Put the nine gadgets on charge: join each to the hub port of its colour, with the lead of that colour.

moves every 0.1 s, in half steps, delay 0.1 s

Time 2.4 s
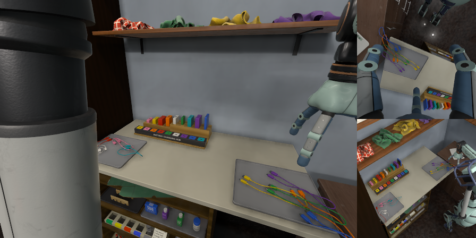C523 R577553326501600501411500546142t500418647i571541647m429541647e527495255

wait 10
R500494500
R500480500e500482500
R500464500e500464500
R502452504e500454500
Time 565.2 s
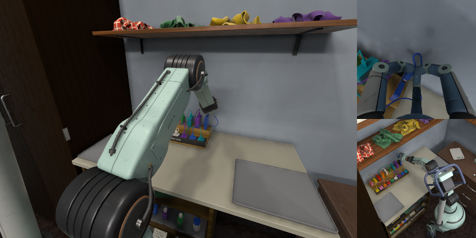C523 R548586496521534592597504477002t500487632i502502631m491506632e503519373

R498500497
R496500493
R495502491t500504498i496496497m504497497
R495504491t500503499i497497498m503498498
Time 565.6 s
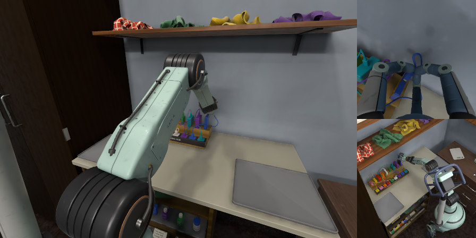C523 R548586495521534592597504477002t500487632i502502631m491506632e502518372

R495504491
R495504491t500504498
R498506497
R501508502
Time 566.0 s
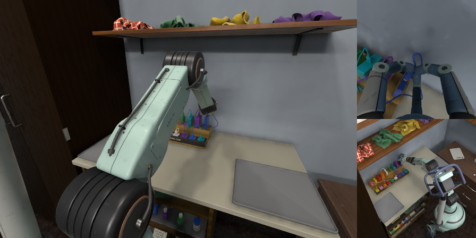C523 R547587493521534592597504477003t500487633i503503632m491506632e502517371

R502510503
R504510502
R504508502
R502506503
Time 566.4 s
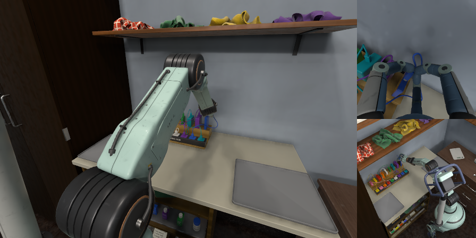C523 R547589494521534592597504477003t500487633i503503632m491506632e502518372

R502506503
R501506502
R501506502
R501506502
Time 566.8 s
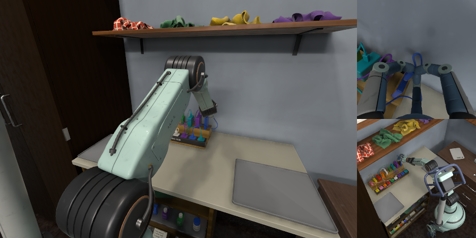C523 R547590494521534592597504477003t500487633i503503632m491506632e503519373

R502506503
R502506503
hold
hold
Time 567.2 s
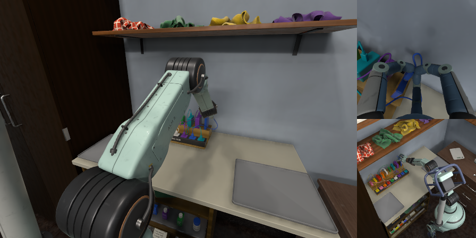C523 R548591495521534592597504477003t500487633i503503632m491506632e503521374

hold
hold
R501498502
R504498507
R506500513
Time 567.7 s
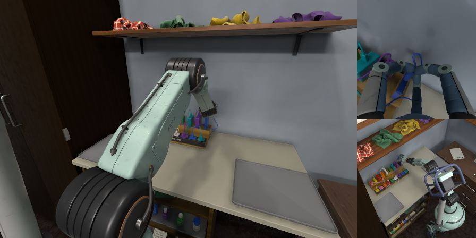C523 R548591495521534592597504477003t500487633i503503632m491506632e503521374

R508500516
R507500519
R508500521
R509500518
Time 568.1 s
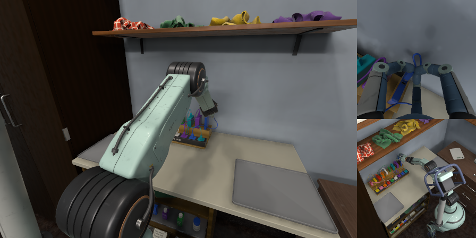C523 R550591499521534592597504477003t500487633i503503632m491506632e504524375

R505494511
R501488502
R495480489
R492478479
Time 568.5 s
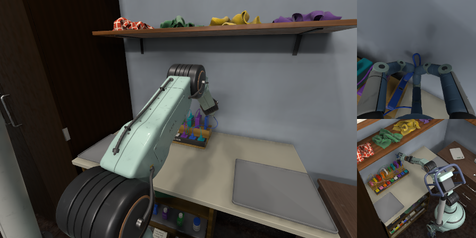C523 R550589501521534592597504477003t500487633i503503632m491506632e504526376

R490482476
R491490477
R494494487
R497498495500500500500
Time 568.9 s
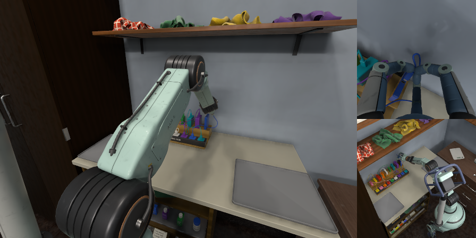C523 R548586496521534592597504476003t500487633i503503632m491506632e503519373

hold
hold
R501502502503500498500
R501504502510498497500
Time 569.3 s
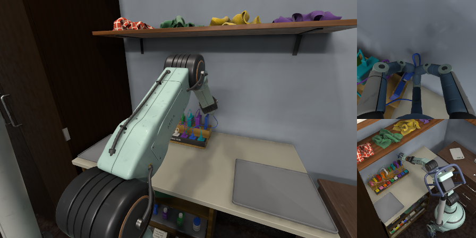C523 R548586496521533592597504477003t500487633i503503632m491506632e503518372

R500506500516500492500
R500508500521502488500
R500506500514502489500
R502504499508502493500
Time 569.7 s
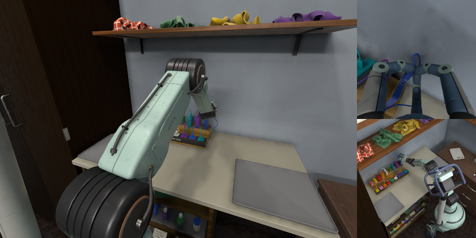C523 R548587496523521595597500477003t500487633i503503632m491506632e503521374

R502500499505502497500
hold
hold
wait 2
R499502498
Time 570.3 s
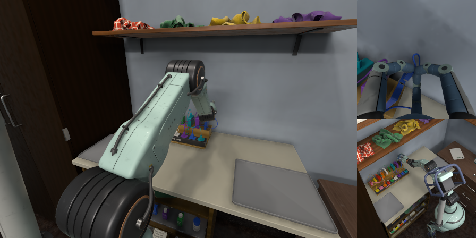C523 R548587496524518595597498475003t500487633i503503632m491506632e503522375

R495504496
R494506494
R494506494
R497508499
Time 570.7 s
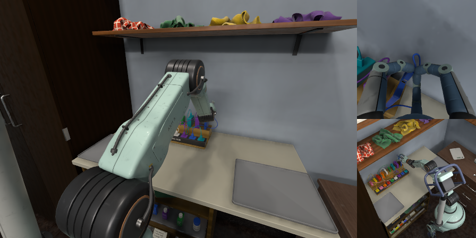C523 R548588495524518595597499475003t500487633i503503632m491506632e503522375

R502510503
R503510505
R502508503
R502506503
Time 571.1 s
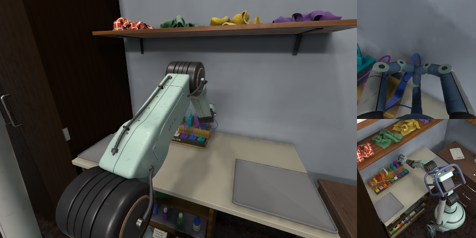C523 R548590495524518595597499475003t500487633i503503632m491506632e503524375

R504504502
R504506502
R502506503
R502508503i496497497m504497497
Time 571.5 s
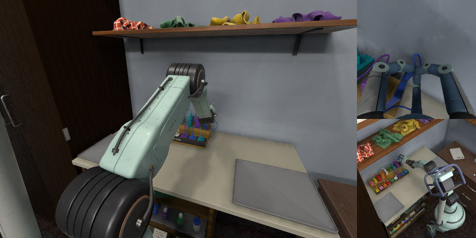C523 R548591496524518595597499476003t500487633i503503632m491506632e504525376

R502508503t500505497i495496496
R504508502m505496496
R499500498
Rt500504498i496497497m504497497
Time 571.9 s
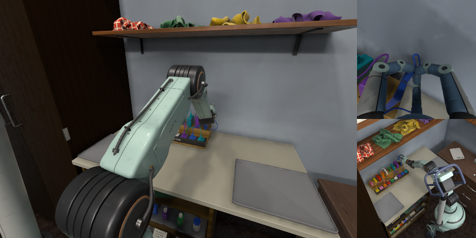C523 R549592497524518595597499475003t500487633i503503632m491506632e504526376

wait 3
Rt500505497i495496496m505497496
R500502500m506496496
R500506500m505496496
R499510498497500499500t500504498i496497497m504497497
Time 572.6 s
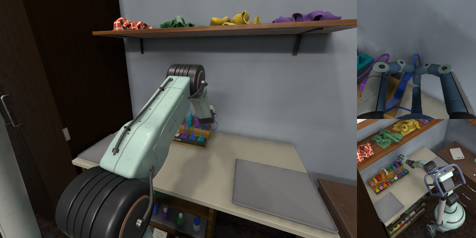C523 R548591496524518595597499475003t500487633i503503632m491506632e504526376

R498512492494502501500
R495512489485504502500
R494514490472506503500
R492514491465508505500
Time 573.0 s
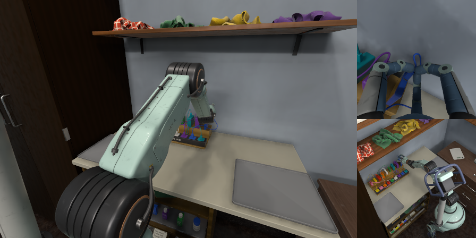C523 R548592495526522594597498474003t500487633i503503632m491506632e503524375

R494512494464510506500
R498512497462510507500t500505497
R497516499462508507500t500506496i494496496m505496496
R499516498470506504500
